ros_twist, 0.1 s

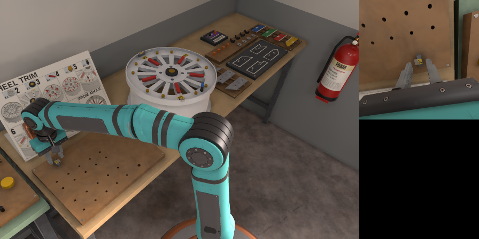R 645 288 39, 0 0 -100, -10 100 0, 32. Base. Camera -105 459 919, 48 -53 -70, -69 -72 8

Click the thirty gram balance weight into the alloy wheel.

twist: {linear: {x: -0.001, y: -0.002, z: -0.073}, angular: {x: 0.00, y: 0.00, z: 0.00}}
gripper: {position: 0.032}
cmd_vel: {linear: {x: 0.000, y: 0.000}, angular: {z: 0.00}}
